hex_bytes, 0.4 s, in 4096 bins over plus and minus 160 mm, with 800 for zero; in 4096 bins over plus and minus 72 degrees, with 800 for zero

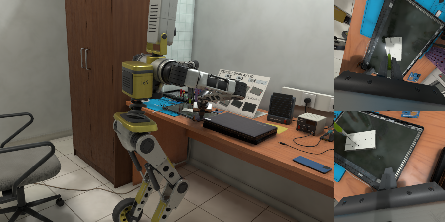R 244 548 1725, 7 78 62, 99 2 -13, 0. L 176 447 1843, -2 100 2, 56 -1 83, 10. Base. Camera 1320, 1 29 96, 100 -4 0

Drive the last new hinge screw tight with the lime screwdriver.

800800800800800800FFF8097FF76F800800800FF8800800800
